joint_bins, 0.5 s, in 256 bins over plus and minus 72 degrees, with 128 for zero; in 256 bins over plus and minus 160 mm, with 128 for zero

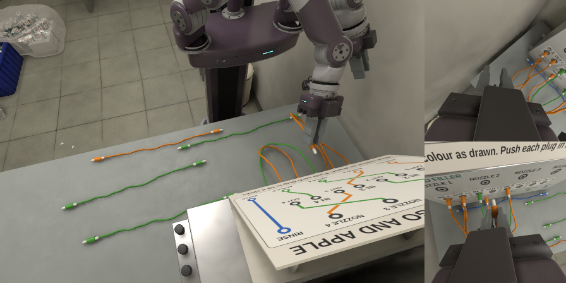R joints -37 45 -10 98 126 -38 -102, 548 40 1089, 56 -20 -80, -6 -98 21, 14. L joints -4 -1 9 138 105 -27 -70, 388 264 1130, 43 41 -81, 64 -77 -5, 25. Torso joints 781. Base. Camera 779 -281 1625, -48 9 -87, 25 97 -4

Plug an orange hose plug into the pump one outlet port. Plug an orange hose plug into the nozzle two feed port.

132 141 128 115 126 131 122 1 144 112 121 139 150 126 108 68 128 128 128 128
